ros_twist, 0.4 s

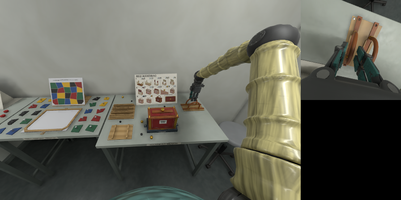R 786 -623 86, 0 -1 -100, -98 21 -1, 29. Base. Camera 135 -24 649, 78 -21 -60, -26 -97 0

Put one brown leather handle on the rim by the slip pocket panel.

twist: {linear: {x: -0.001, y: 0.001, z: 0.006}, angular: {x: 0.00, y: 0.00, z: 0.00}}
gripper: {position: 0.001}
cmd_vel: {linear: {x: 0.000, y: 0.000}, angular: {z: 0.000}}
